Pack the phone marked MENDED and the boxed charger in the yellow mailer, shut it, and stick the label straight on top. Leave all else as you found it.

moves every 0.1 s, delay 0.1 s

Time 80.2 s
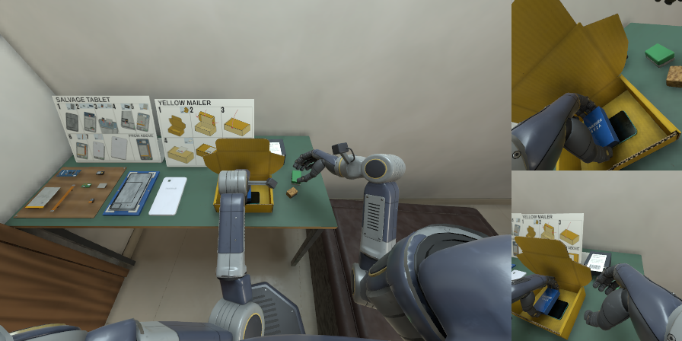C550 R537613342436577501501500600044t515516625i521575625m504576626r487576621l472579609e574632263 L490644343500600501499501400071t516496625i521409626m504410625r487411622l472413609e489622244

Rt501504500i500497500m500498500 L499508499
Rt500502500i500499500m499500500
Rt500504500i500498500m500499500 L499500499
Rt500501500i500501500m500501500
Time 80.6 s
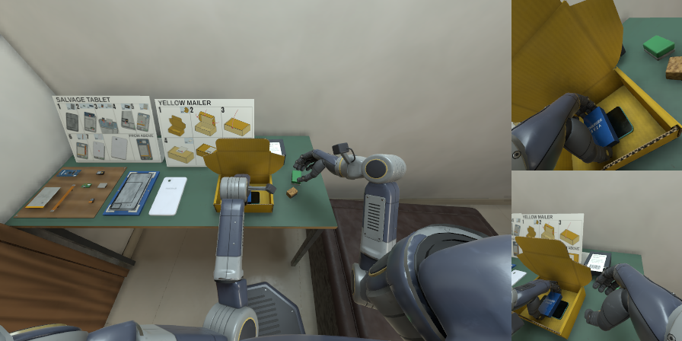C550 R537613342436577501501500600040t515519624i521573625m504574625r487575621l472577609e574632263 L490649343500600501499501400071t516496625i521409626m504410625r487411622l472413609e487624243

Lt498491500i501503500m500504500
Lt499497500i500501500m500501500r500501500
Lt500501500i500499500m500499500r500499500l500499500
Lt500502500i500498500m500498500r500498500l500498500
Lt500503500i500496500m500497500r500496500l501499500
Lt500504500i500495500m500496500r500495500l500497499
Lt500505500i500497500m500495500r500494500l500492497
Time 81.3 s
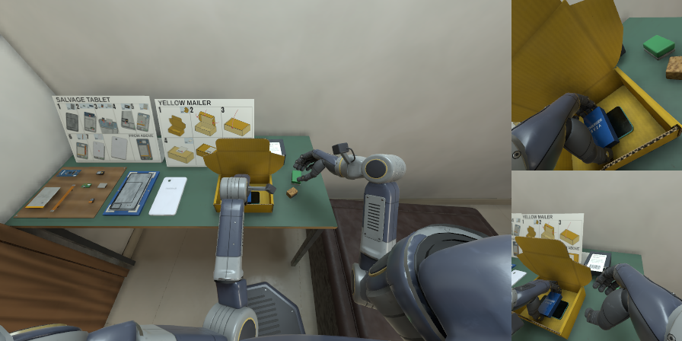C550 R537613342436577501501500600040t515520624i521574625m504575625r487575621l472577609e574632263 L490649343500600501499501400077t516499624i521406626m504408625r487408622l472411609e487624243

Lm500497500
L500497499t499502500r500498500
L500488498e508495502
L499477497
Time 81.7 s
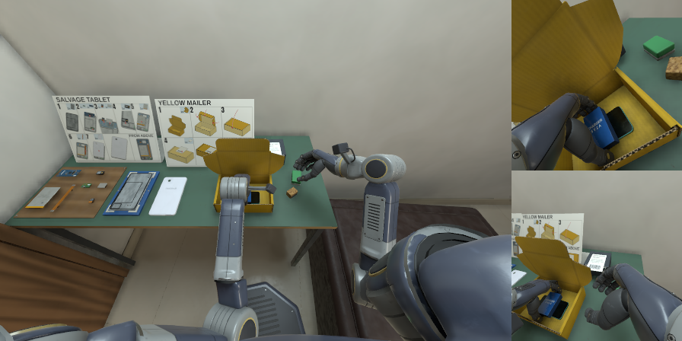C550 R537613342436577501501500600040t515520624i521574625m504575625r487575621l472577609e574632263 L490648342500600501499501400084t515503624i521404626m504404625r487403622l472403606e487624243

L496465495500500499500
L489458494500499497500
L473465490500498492500
L458477487501498487500e500496513
